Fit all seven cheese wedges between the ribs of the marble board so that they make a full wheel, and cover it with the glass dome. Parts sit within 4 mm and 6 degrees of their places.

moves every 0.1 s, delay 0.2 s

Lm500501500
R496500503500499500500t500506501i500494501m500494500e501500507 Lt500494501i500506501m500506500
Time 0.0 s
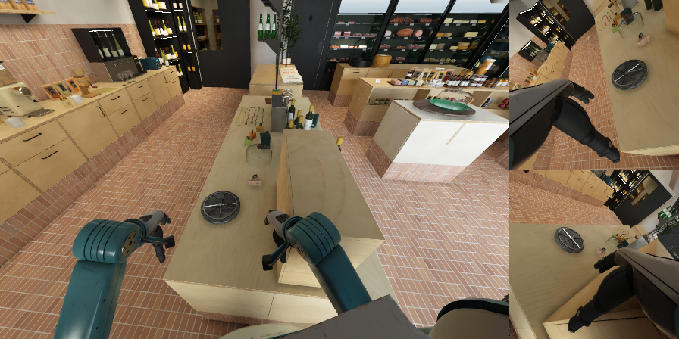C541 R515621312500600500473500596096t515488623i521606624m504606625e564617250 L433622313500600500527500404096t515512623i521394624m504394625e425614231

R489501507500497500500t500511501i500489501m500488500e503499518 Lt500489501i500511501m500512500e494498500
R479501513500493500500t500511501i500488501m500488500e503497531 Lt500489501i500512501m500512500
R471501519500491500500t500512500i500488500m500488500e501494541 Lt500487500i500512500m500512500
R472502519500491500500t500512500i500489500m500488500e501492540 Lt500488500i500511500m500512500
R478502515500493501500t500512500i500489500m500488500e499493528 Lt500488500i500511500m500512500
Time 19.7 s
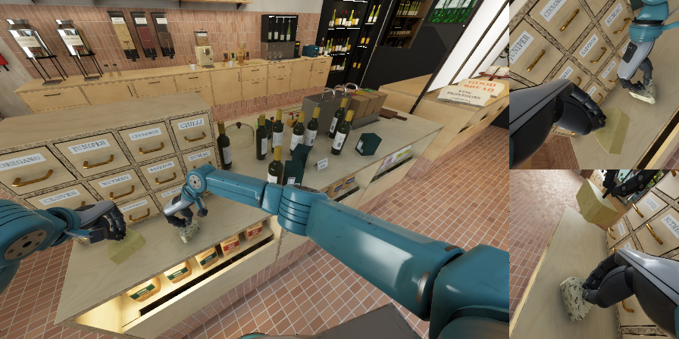C541 R438633332500600500400500492008t515534624i521557626m504558625e525577306 L413602306500600500527500404003t515462624i521445626m504444625e386591229

Rt499500500i500499500m499500500
Rt500504499i500496499m500499499
Rt501509497i499492498m500498498
R500494500t501512496i499491497m501496498
R501483500e506490508
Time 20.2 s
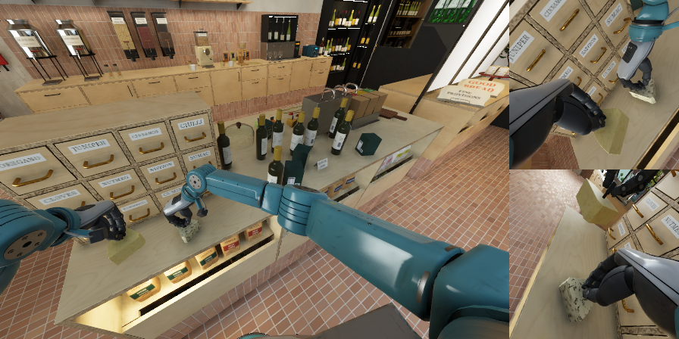C541 R438633332500600500400500492005t515536624i521555626m504556625e525577306 L413602306500600500527500404003t515463625i521445626m504444625e386591229

R510470501500504501500t501512496i500491497m500495498e522487517
R527461502500511501500
R544461503499518500500
R554468504499523500500
R559474505499525500500e562503507
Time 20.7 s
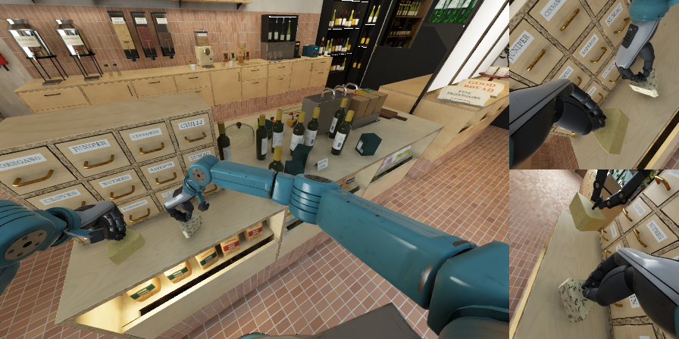C541 R446620333500600501400500503003t515536624i522554626m504555625e542572314 L413602306500600500527500404003t515463625i521445626m504444625e386591229

R562476505499526500500
R563477505499527499500
R563478505500527499500
R562479505500527499500
R562478505499527499500
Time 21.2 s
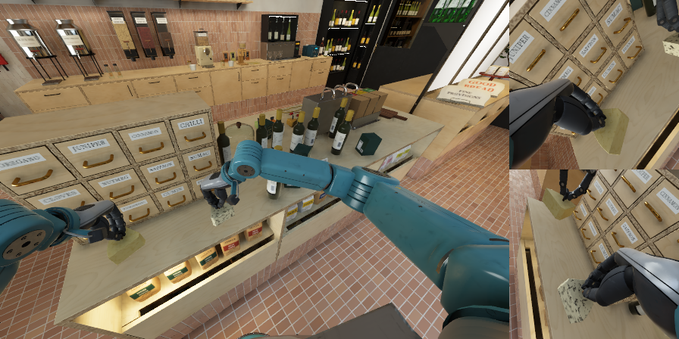C541 R480605335499600500415499552003t515536624i522554626m504555625e572572315 L413602306500600500527500404003t515463625i521445626m504444625e386591229

R562477505499526500500
R563478506500526499500
R562478506500526499500e542481484
R561478506499526499500e540479482
R553481505499523499500e532481483
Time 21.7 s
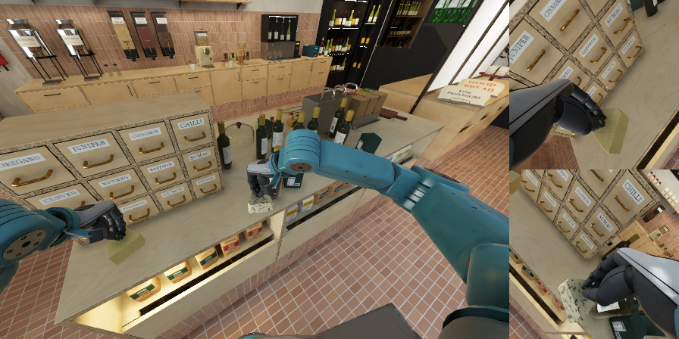C541 R510595338499600500444499583003t515536624i522554626m504555625e596565307 L413602306500600500527500404003t515463625i521445626m504444625e386591229

R540486503500517499500
R524491502500511499500
R511496501
hold
hold
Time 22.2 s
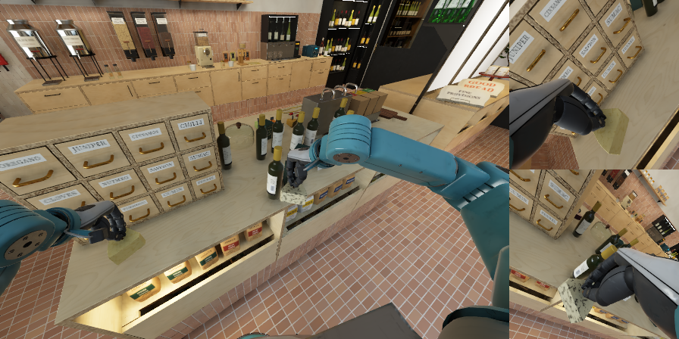C541 R531588339500600500472500596003t515536624i522554626m504555625e607559301 L413602306500600500527500404003t515463625i521445626m504444625e386591229

hold
hold
Rt502512496i499491496m501496499 B499502498
B496504495
R499499500 B493507491
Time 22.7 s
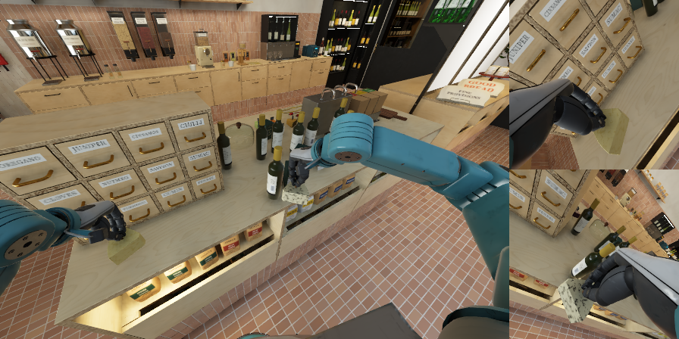C541 R531588339500600500472500596003t515536624i522554626m504555625e607559301 L413602306500600500527500404003t515463625i521445626m504444625e386591229

B491511487
R500499499 B489514483
B486517480
B484520476
B481523473
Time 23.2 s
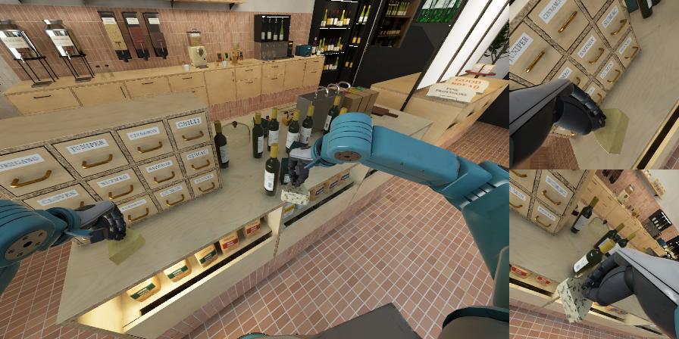C541 R531588339500600500472500596003t515536624i522554625m505555626e607559299 L413602306500600500527500404003t515463625i521445626m504444625e385591229

B479526470
Lm501504498 B477528466
B475531462
B473534460
B471537457
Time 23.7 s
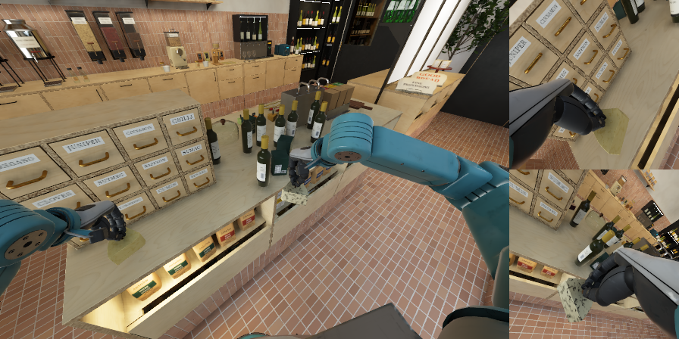C541 R531588339500600500472500596003t515536624i522554625m505555626e607559297 L413602306500600500527500404003t515463625i521445626m504444625e385591229

B469539454
B467541451
B466544448
B465546446
B463548444
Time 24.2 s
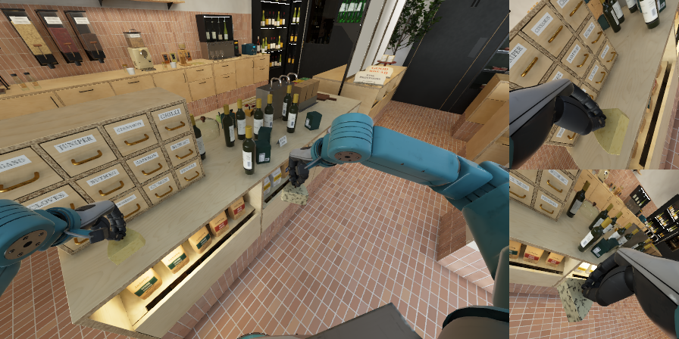C541 R531588339500600500472500596003t515536624i522554625m505555626e607559296 L413602306500600500527500404003t515463625i521445626m504444625e384591229

B461550442
Rt503513496m500496498 B460551440
B460553438
B459554436
B457556435
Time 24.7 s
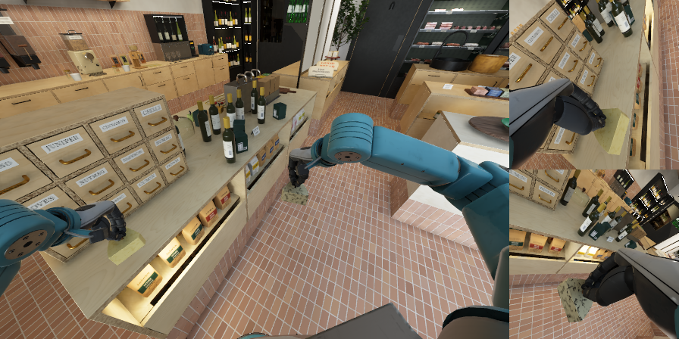C541 R531588339500600500472500596003t516536624i522554625m504555625e607559296 L413602306500600500527500404003t515463625i521445626m504444625e384591229

B456557434
B456558432
B456558431
B456559431
B455559431
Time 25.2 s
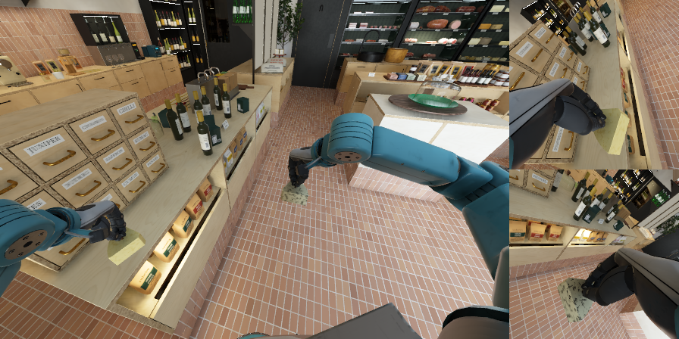C541 R531588339500600500472500596003t516536624i522554625m504555625e607559295 L413602306500600500527500404003t515463625i521445626m504444625e384591229

B455560431
B455560431
B455559431
B455558432
B456558432
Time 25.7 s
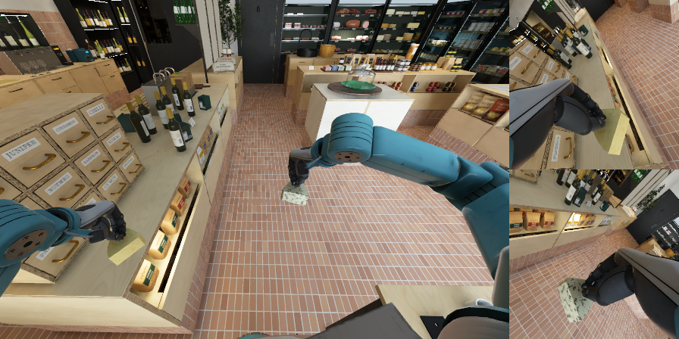C541 R531588339500600500472500596003t516536624i522554625m504555625e607559301 L413602306500600500527500404003t515463625i521445626m504444625e386591229

B456558433
B457557434
B458556435
B459555436
B459553438
